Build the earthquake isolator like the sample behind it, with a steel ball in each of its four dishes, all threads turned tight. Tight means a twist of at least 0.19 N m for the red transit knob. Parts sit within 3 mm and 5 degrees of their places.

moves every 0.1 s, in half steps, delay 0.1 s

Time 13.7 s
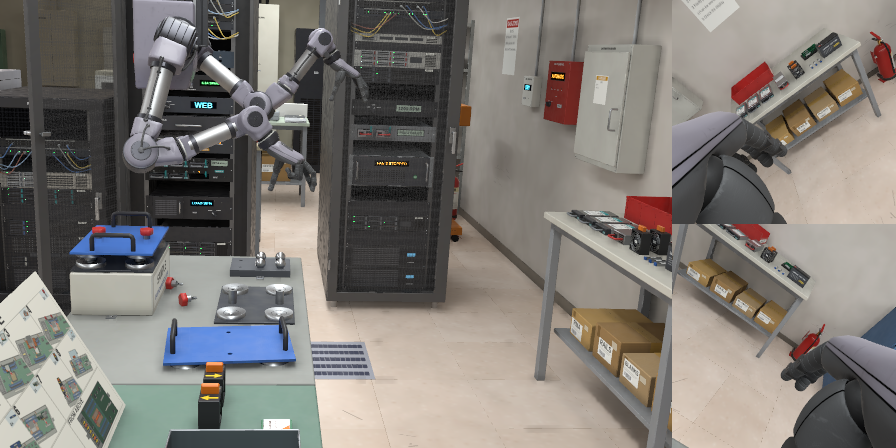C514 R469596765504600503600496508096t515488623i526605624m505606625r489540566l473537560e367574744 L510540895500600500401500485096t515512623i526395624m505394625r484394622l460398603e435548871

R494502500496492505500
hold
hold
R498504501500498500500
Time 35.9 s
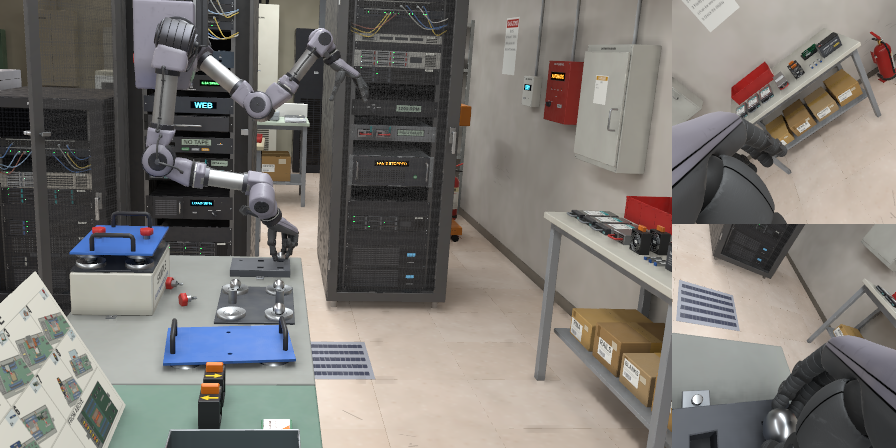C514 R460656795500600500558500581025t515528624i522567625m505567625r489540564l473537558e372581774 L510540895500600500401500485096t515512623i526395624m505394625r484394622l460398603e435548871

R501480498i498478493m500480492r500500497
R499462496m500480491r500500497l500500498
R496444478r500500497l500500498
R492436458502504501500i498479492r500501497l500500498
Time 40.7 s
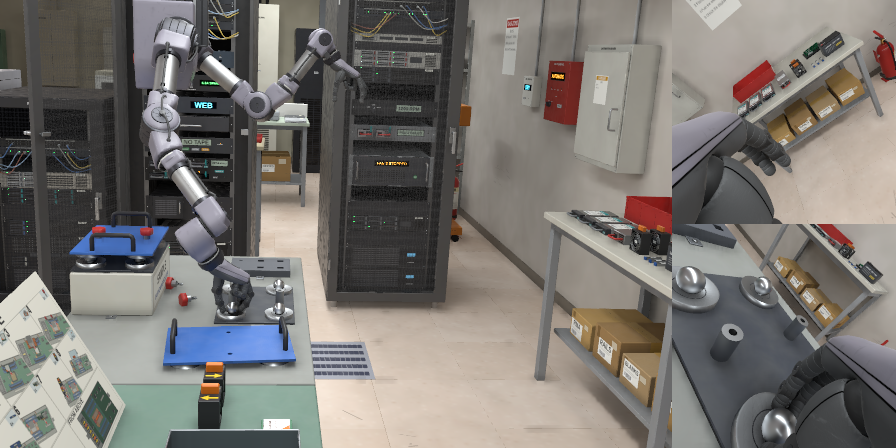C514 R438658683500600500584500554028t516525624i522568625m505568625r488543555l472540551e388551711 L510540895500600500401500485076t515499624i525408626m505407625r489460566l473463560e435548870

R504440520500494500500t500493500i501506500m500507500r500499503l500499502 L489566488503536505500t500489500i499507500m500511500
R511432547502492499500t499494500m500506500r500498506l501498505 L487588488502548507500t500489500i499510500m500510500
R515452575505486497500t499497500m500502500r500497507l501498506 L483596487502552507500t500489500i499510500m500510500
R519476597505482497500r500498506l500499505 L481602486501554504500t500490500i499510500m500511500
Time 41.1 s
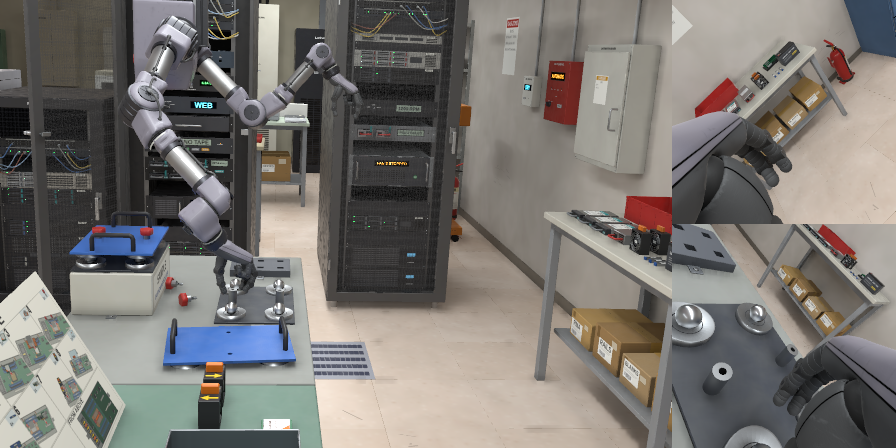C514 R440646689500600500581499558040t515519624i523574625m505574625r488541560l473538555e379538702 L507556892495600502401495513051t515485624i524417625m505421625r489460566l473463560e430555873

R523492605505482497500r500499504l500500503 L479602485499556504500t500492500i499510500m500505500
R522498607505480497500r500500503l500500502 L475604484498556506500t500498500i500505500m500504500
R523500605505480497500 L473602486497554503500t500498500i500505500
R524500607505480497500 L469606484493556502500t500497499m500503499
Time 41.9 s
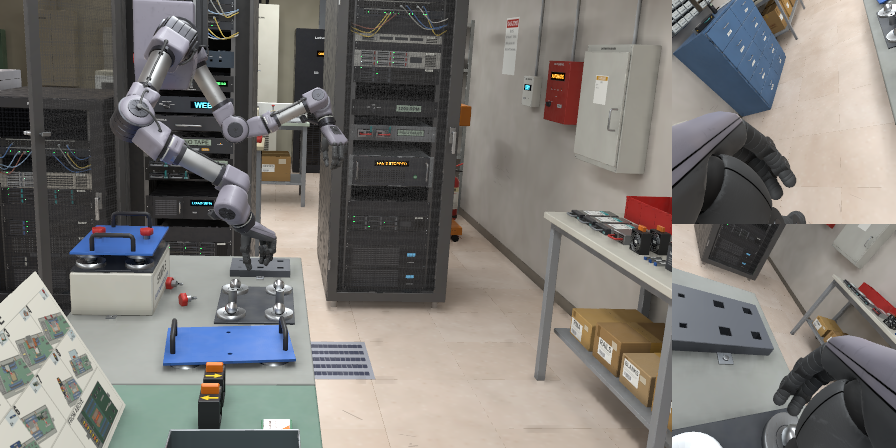C514 R449644735503600508560492579040t515519624i523574625m505574625r489540566l473538559e372546709 L495600885494600501443496582024t516472623i522432625m505434625r489460566l473463559e413570884

R523500605505480497500 L457598483487548496500
R523500605505480497500 L455598482487548494500
R523500605505480497500 L453596482485546493500
R523498605505482497500 L453592482483544493500
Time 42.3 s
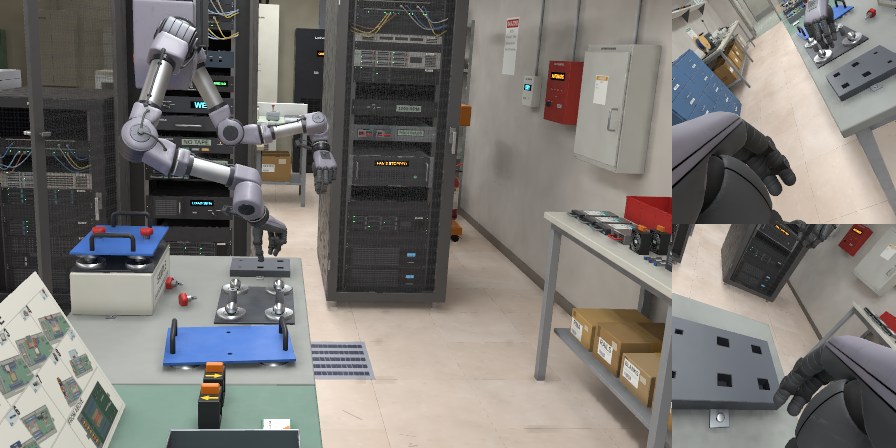C514 R454644758503599511548489587040t515519624i523574625m505574625r489540566l473538559e371562723 L486622881496600493476506597030t515476624i522430625m505430625r489460566l473463560e408573888

R523498605503480497500 L453588484483542493500
R522500607503480497500 L455580484485538493500
R523500605505480497500 L467558490489528495500
R523498603505480497500 L478538491493518496500
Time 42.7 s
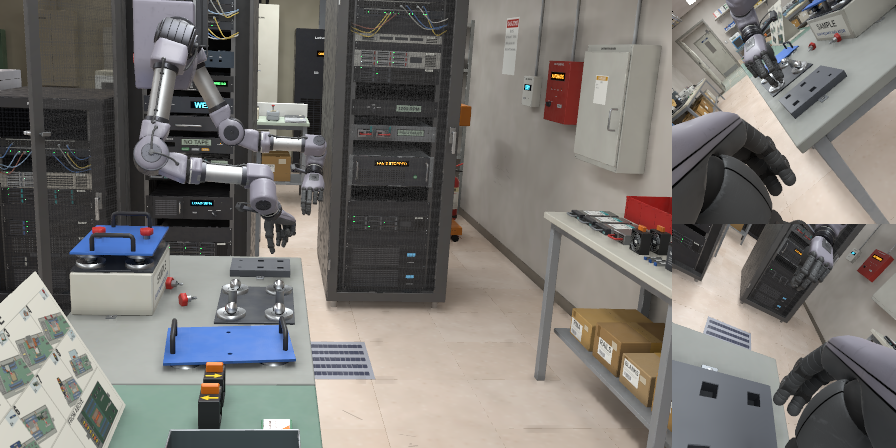C514 R459644781504599514534485593040t515519624i523574625m505574625r489540566l473538559e374575744 L476640877497598482505518598030t515476624i522430625m505430625r489460566l473463560e408573891

R525498606504480499500 L490518497497508497500
R523500605504480499500 L498506499
R519498596505482497500 L500500500500500500500
R518498585503484497500
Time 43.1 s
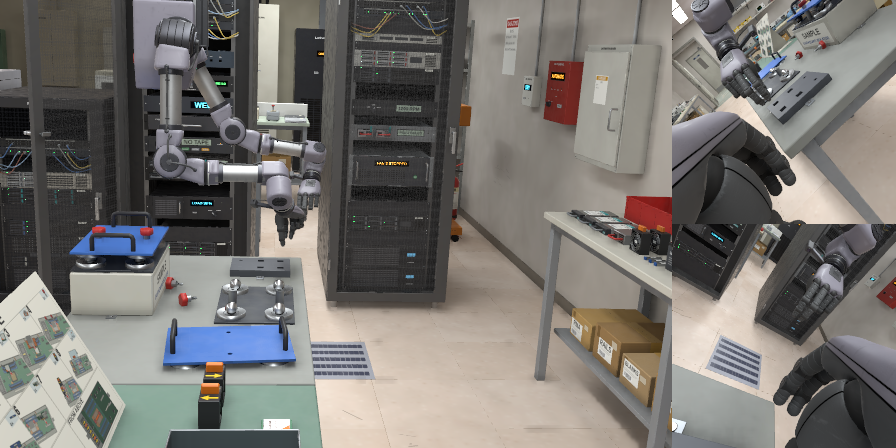C514 R464644803503598518520482596040t515519624i523574625m505574625r489540566l473538559e382582766 L474643877498598480511520597030t515476624i522430625m505430625r489460566l473463560e409572891

R513500567502488499500
R509500547502492501500
R506498523500496500500
hold
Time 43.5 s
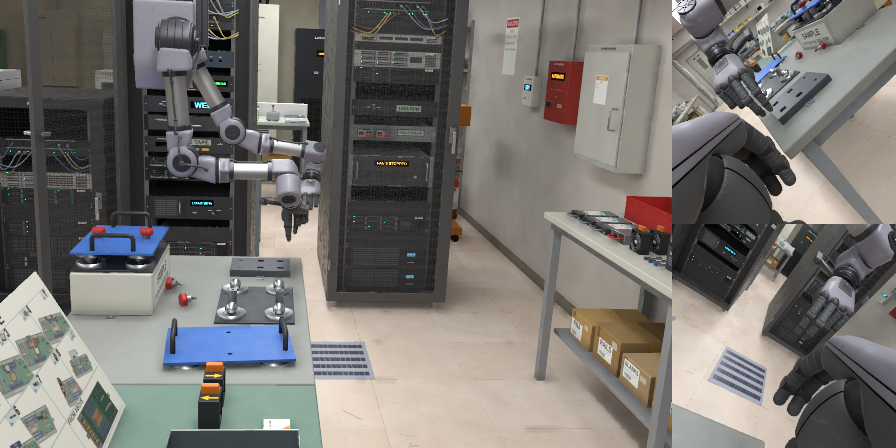C514 R467644816502598520512480597040t515519624i523574625m505574625r489540566l473538559e388582779 L474643876498598480511520597030t515476624i522430625m505430625r489460566l473463560e409572891

hold
hold
hold
B502498496
B505495489
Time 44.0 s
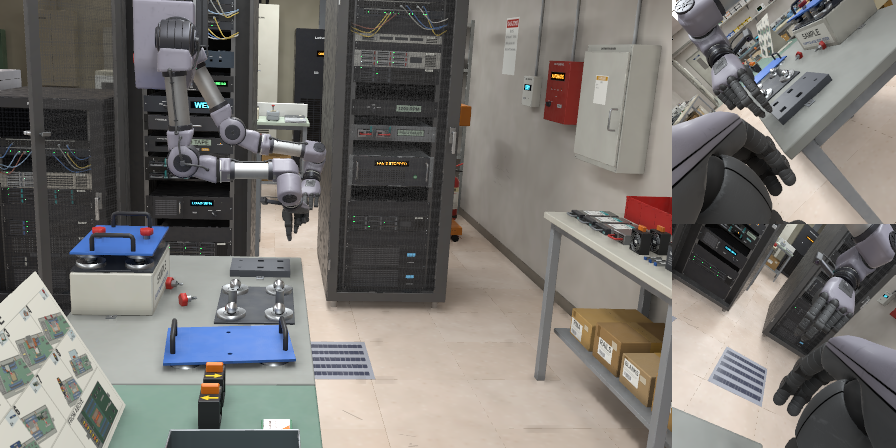C514 R467643816502598520512480597040t515519624i523574625m505574625r489540566l473538559e389582780 L474643876498598480511520597030t515476624i522430625m505430625r489460566l473463560e409572891

R501500498 B509491480
B512488472
B516484465
B519481457
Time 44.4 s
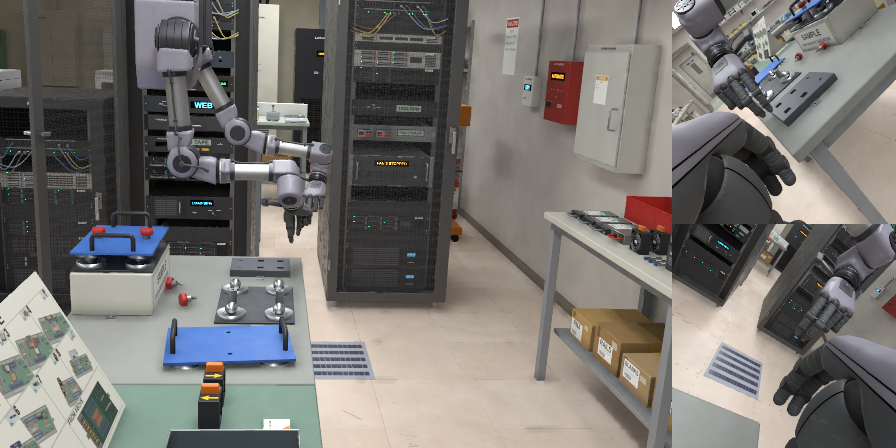C514 R470643808503598520517480597040t515519624i523574625m505574625r489540566l473538559e390582777 L480643868497598480516520597030t515476624i522430625m505430625r489460566l473463560e416572886

L503500497 B522478451
B524475445
B526472439
B529470433
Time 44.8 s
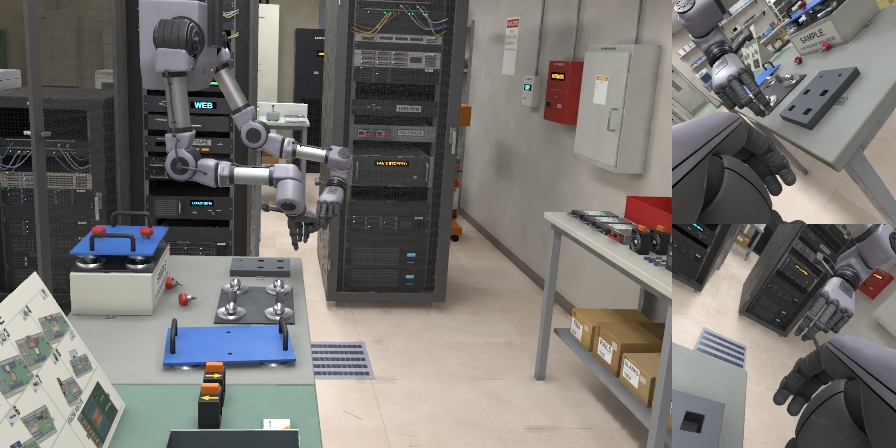C514 R476643786506598519531480593040t515519624i523574625m505574625r489540566l473538559e392582765 L494643843494598481530520593030t515476624i522430625m505430625r489460566l473463560e434572870

B531467429
B532465425
B533463421
B535462418
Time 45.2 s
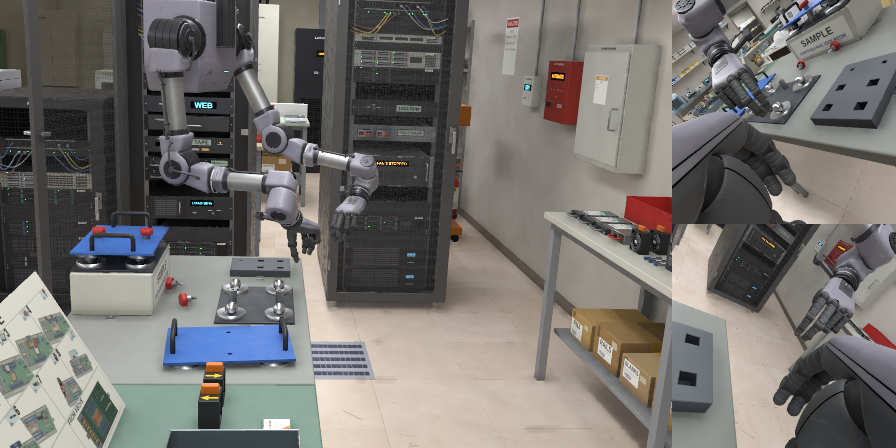C514 R478643751510598517549480585040t515519624i523574625m505574625r489540566l473538559e392582749 L508643804490598483549520585030t515476624i522430625m505430625r489460566l473463560e455572843

B535462417
B535462416
B535461416
B535461417
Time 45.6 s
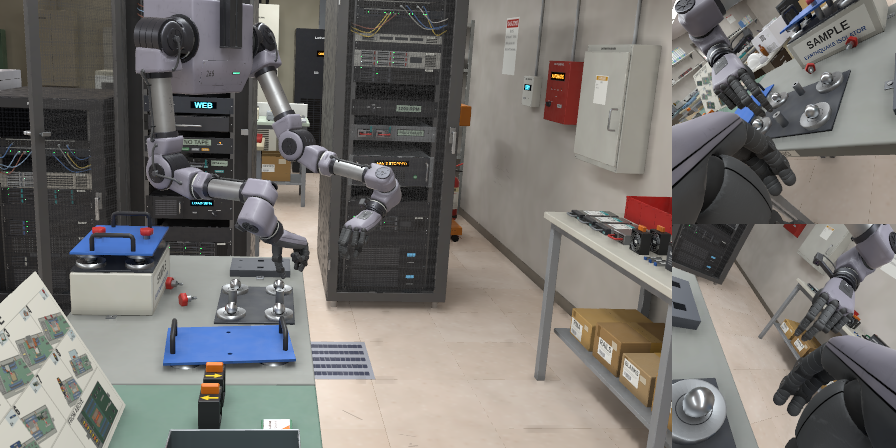C514 R471643711514598514569480570040t515519624i523574625m505574625r489540566l473538559e387582731 L514643754486598486569520570030t515476624i522430625m505430625r489460566l473463560e472572805

B535463419
B534464421
B533465424
B530467430
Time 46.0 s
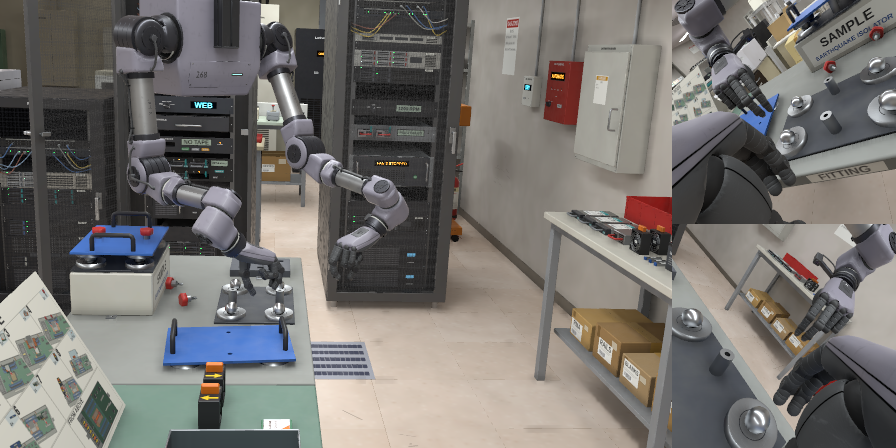C514 R455643674517598511584480551040t515519624i523574625m505574625r489540566l473538559e379582714 L507643706483598490584520551030t515476624i522430625m505430625r489460566l473463560e479572765

B528470434
B526472438
B524475444
B522477450
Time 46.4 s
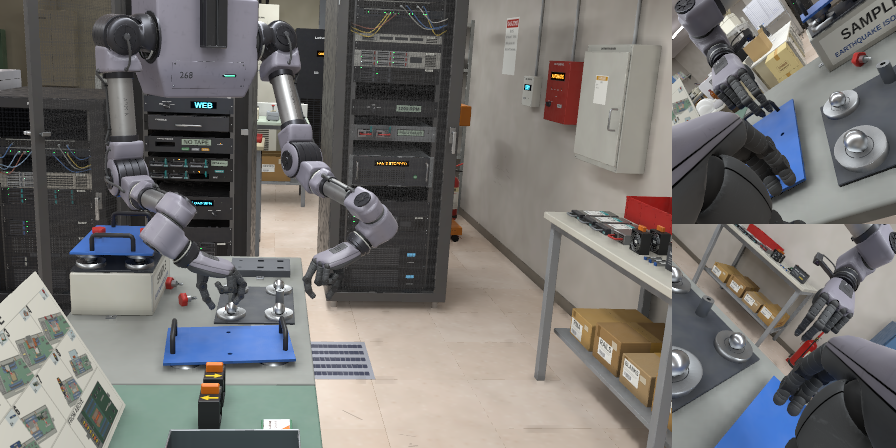C514 R435643647519598507592480533040t515519624i523574625m505574625r489540566l473538559e368582702 L492643668481598494592520533030t515476624i522430625m505430625r489460566l473463560e477572732

B519481458
B516484464
B513488471
B509491479
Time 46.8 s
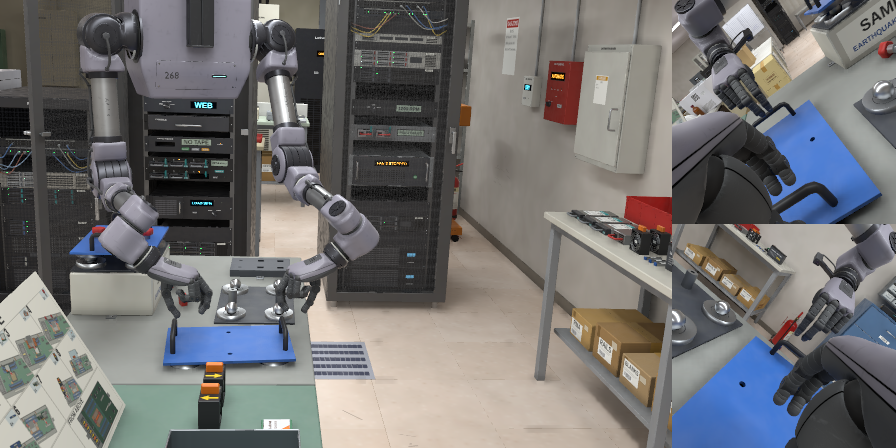C514 R419643632520598504596480520040t515519624i523574625m505574625r489540566l473538559e360582695 L479643645481598496596520520030t515476624i522430625m505430625r489460566l473463560e472572711

B506495488
hold
hold
hold
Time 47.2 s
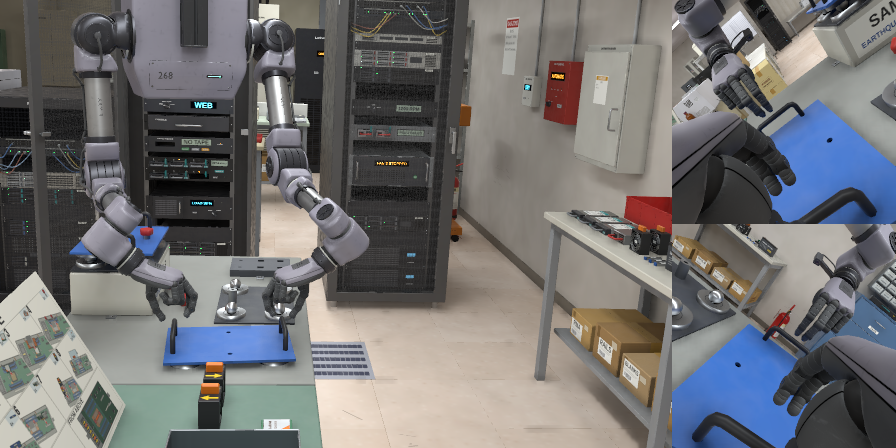C514 R414643628520598503597480516040t515519624i523574625m505574625r489540566l473538559e358582693 L474643638480598497597520516030t515476624i522430625m505430625r489460566l473463560e470572704

hold
hold
hold
R500502500i500499500 L500502500t500499500i500501500
R498512499t500503500i500496500m500497500 L499512498t500497500m500501500
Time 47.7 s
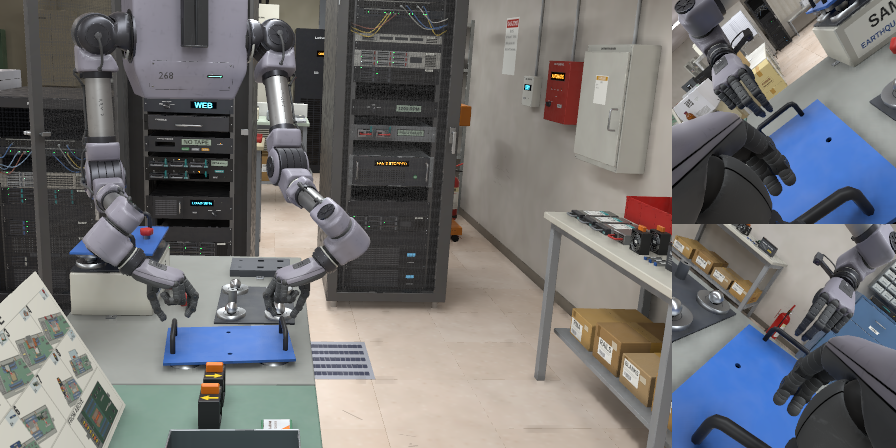C514 R414643628520598503597480516040t515519624i523574625m505574625r489540566l473538559e358582693 L474643638480598497597520517030t515476624i522430625m505430625r489460566l473463560e470572704

R498524499t500504500i500495500m500496500 L499524498t501490498i500505499m500505499r500500498l500500499
R498534499t500504500i500495500m500496500 L498534499t500498500i500501500m500501500r500500499l500499500
R498538499t500504500m500496500 L499538498t500502500m500501500r500500501l500500501
R498534499t500501500i500499500m500500501 L501534498t500504501r500500501l500500501
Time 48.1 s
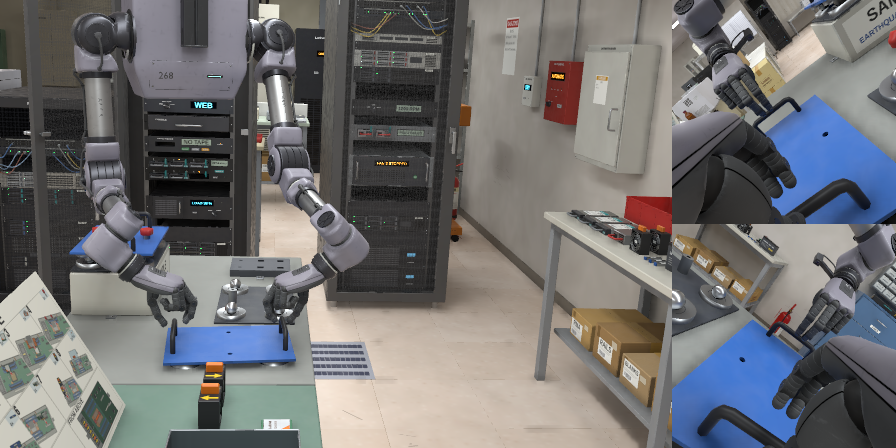C514 R414648628520598504597480516032t515523624i522569625m505570625r489540566l473538559e358582692 L474648638480598497597520516021t515470623i522434625m505433625r489460565l473462559e471570702

R499524498t501509498i500495499m500496499r500500499 L501524498
R500512500t500500501i500499500m500499500r500501500
Rt500502500i500498500m500498500r500501500
Rt499498501i500502501m500501501r500500501
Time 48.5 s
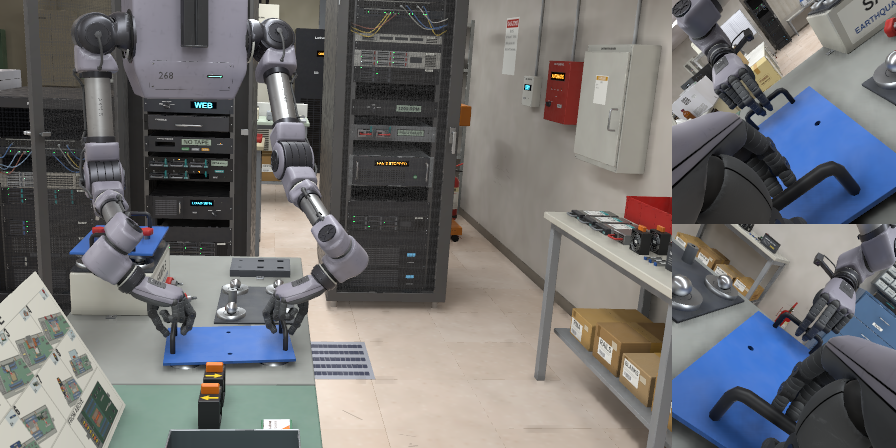C514 R414653628520598504597480516023t516528624i522565625m505566625r489540565l473538559e358582690 L474653638480598497597520516026t515474624i522432625m505433625r489460566l473462560e473567697

Ri500501500
Rt500501500i500498500m500498500 Lt500498500i500502500m500501500
Rt500505500i499494500m500495500 Lt500494500i500505500m500505500
Rt500505500m500495500
Rt500505500i499494500m500495500 Lt500495500i499505500m500505500
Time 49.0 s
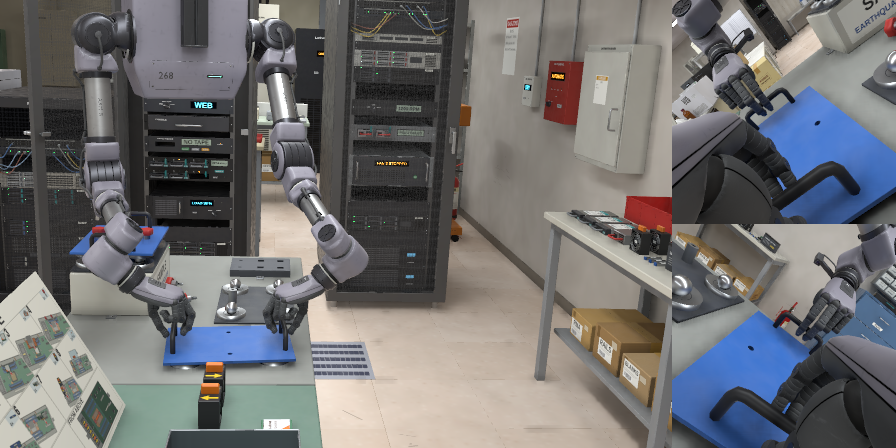C514 R414653628520598503597480516021t515528624i522564626m505565625r489540566l473538559e358582690 L474653638480598497597520516022t515472624i522434625m505435625r489460566l473462560e473567697

Rt500504500i499494500m500494500 Lt500496500i500505500m500505500
Rt500504500i499494500m500495500 Lt500496500i499505500m500505500
Rt500504500i499493500m500494500 Lt500496500i499506500m500505500
Rt500504500i499494500m500494500 Lt500495500i499506500m500505500
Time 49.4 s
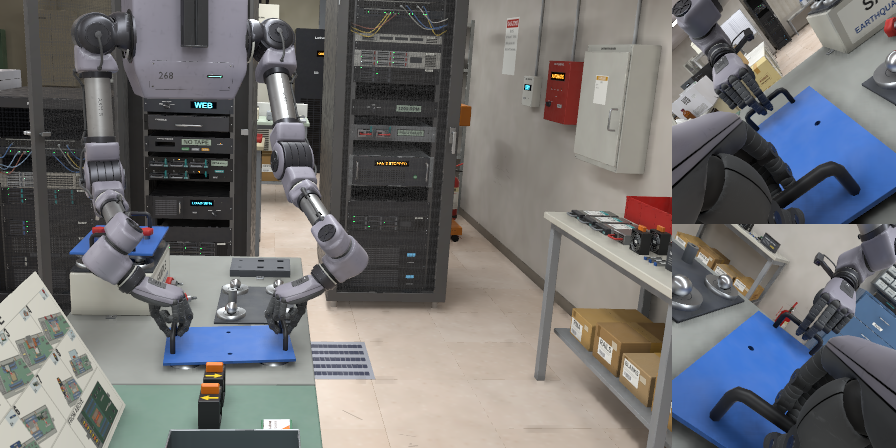C514 R414653628520598503597480516008t515534624i521556626m505558626r489540566l473538559e358582690 L474653638480598497597520516009t515466624i522441626m505442625r489460566l473462560e473567697

Rt500505500m500494500 Lt500495500i499506500m500505500
Rt500505500i500497499 Lt500495500i500505500m500505500
Rt501508497i499492497m500497498r500500499 Lt501492497i500505498m500503498l500500499
Rt503522490i499484494m500491494r500500497l500500498 Lt503477490i499513494m500508495r500500497l500500497
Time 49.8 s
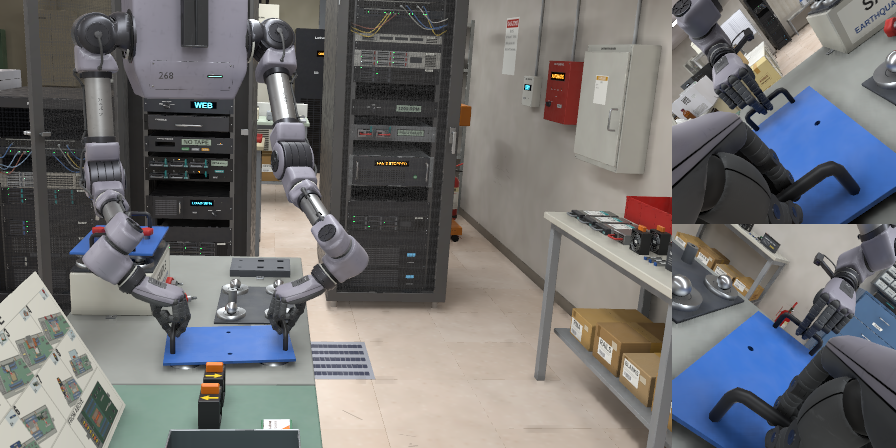C514 R414653628520598504597480516000t515538625i521554627m505551626r489540566l473538559e358582690 L474653638480598497597520516000t515462625i521446627m505448625r489460566l473462560e473567697

Rt505535480i498477489m500485489 Lt505464480i498520489m500514490
Rt506537479i498475488m500485490r500500497l500500497 Lt506463478i498520489m500515490r500500497l500500497
R501496498t506536479i498475488r500500497 Li498521490r500500497
R501486498t506536479m500488492r500500497l500500498 L499486496m500513492r500500497l500500498
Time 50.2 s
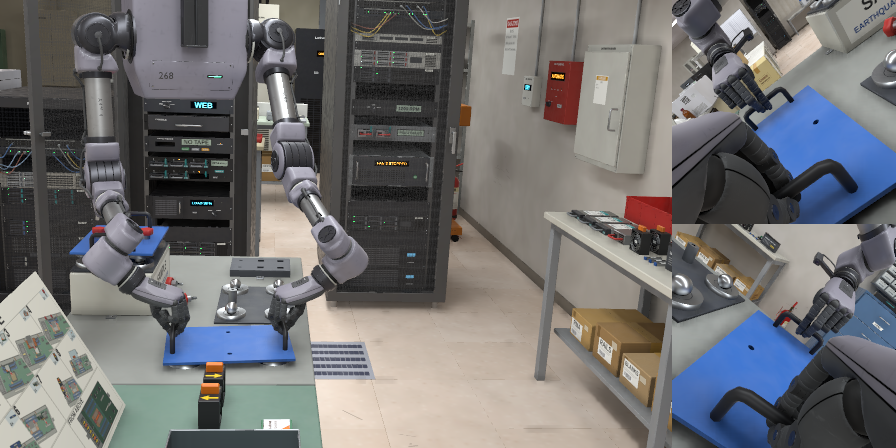C514 R414654628519598504597480516000t515541623i521551626m505547622r489540563l473538557e358582690 L474654638480598497597520517000t515457623i521449625m505451622r489460563l473462557e473567697

R501476498m500488493r500500497l500500498 L499474496t506466480r500500497l500500498
R501460496r500501497l500500498 L499460496i498522489r500499497l500500498
R504450495 L502450494
R504436495m500490493r500501498l500501498 L503436497i498522488m500512493r500499498l500499498
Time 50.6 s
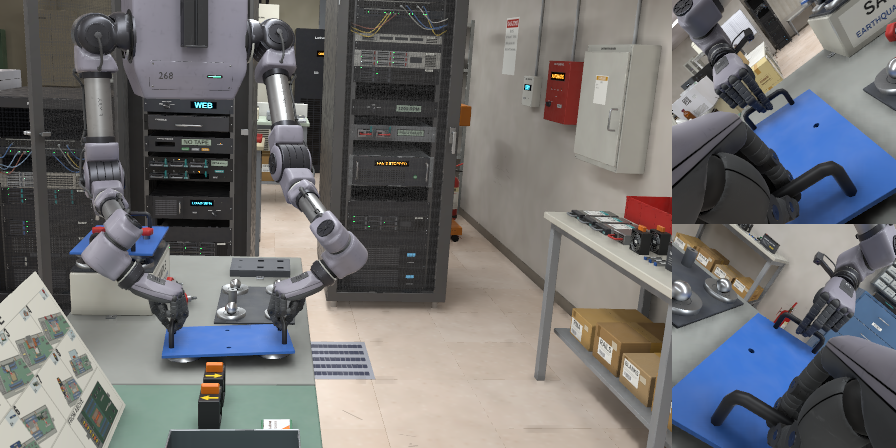C514 R413650628519598504597480516000t514540624i521551626m505546623r489541559l473538554e358582691 L473650638480598497597520517000t515457623i521448625m505452622r489460559l473462554e472570701

R501434498 L502434499
R501446498r500501498l500501498 L501446496r500499498l500499498
R501462496 L501464496t506465480i498522489m500513492l500499499
R501478496 L502478499
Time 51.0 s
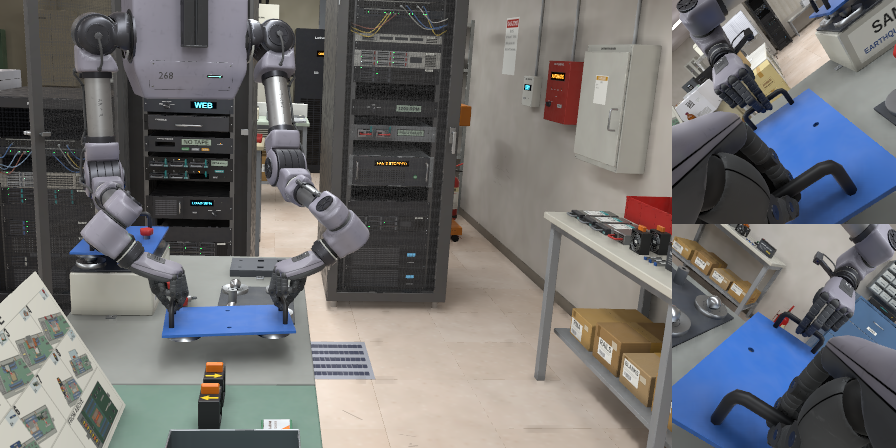C514 R414639628520598504597480516000t514540624i521551626m505546623r488542557l473539552e357582694 L473639638481598497597520517000t515457623i521448625m505452623r488458557l473461552e469573706

Rt507537478m500490494r500501499l500501499
hold
hold
Lm500514491r500499500l500499499
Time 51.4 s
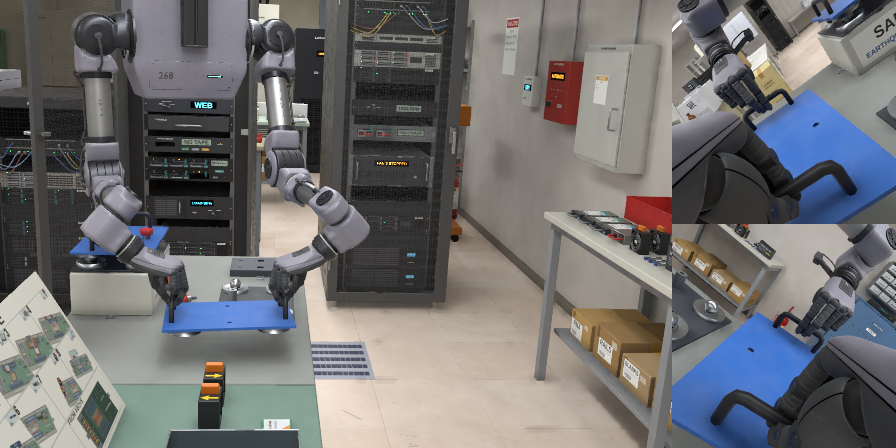C514 R414637628520598504597480516000t515540623i521551626m505546623r488543555l472540551e357582694 L473637639480598497597520517000t515457623i521448625m505452623r488458556l472461551e469573707

B499499504
L501494496 B499496510
B498493518
B497491525
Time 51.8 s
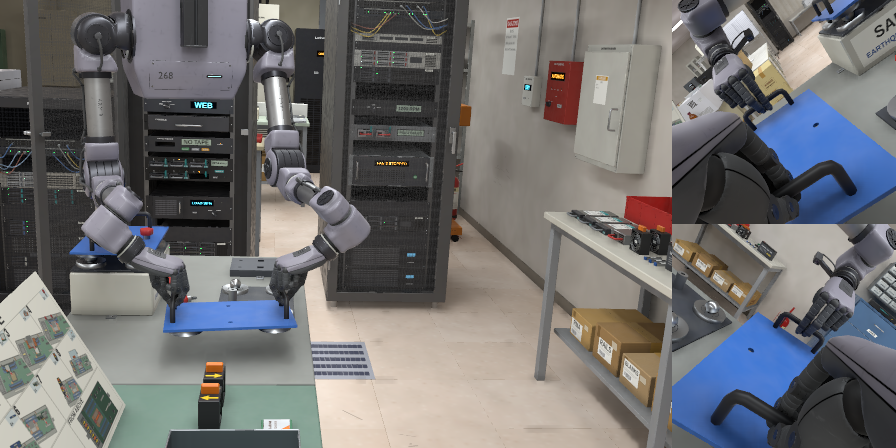C514 R414637628520598504596480517000t515540623i521551626m505546623r488543555l472540551e357582694 L474637639480598497596520518000t515457623i521448625m505452623r488457556l472460551e468573707

B496488532
B495485539
B495483546
Ri498475487m500491494 B495481551
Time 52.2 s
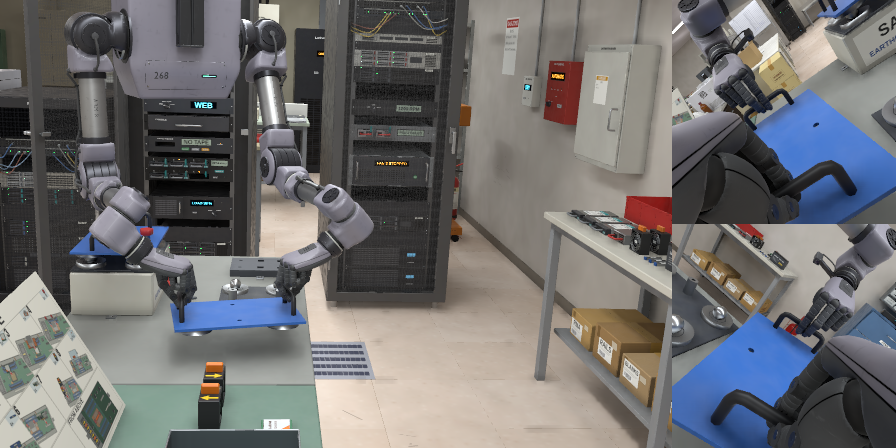C514 R418637629519598506594480526000t515540623i521551626m505546623r488543555l472540551e355582689 L477637646481598495594520527000t515457623i521448625m505453623r488457556l472460551e465573713

B494479558
B493477562
B493474568
Lt507466480i498523488m500514490 B493473572
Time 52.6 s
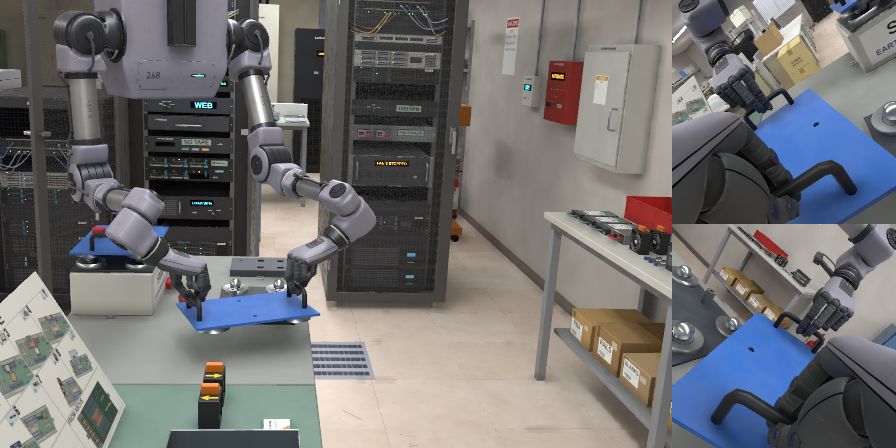C514 R426637632518598509589480541000t515540623i521550626m505546623r488543555l472540551e353582680 L481637658482598492588520542000t515457623i521448625m505453623r488457556l472460551e457573722

B493472574
B492471578
Rt507537478m500492495 B492470580
Rm500487491 B492469582
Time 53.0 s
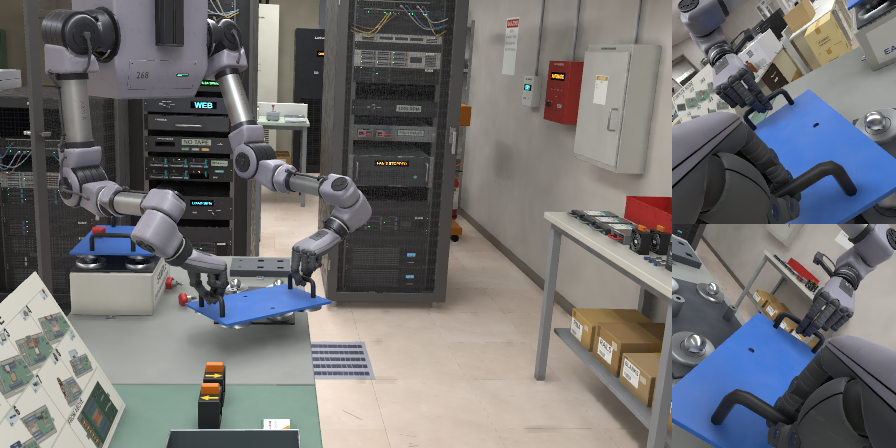C514 R434637637515598513577480560000t515540623i521551626m505546623r488543555l472540551e353582668 L482637675484598488577520561000t515457623i521448625m505453622r488457556l472460551e445573733

B492468585
B492468585
B492468586
R502492499 B492468584
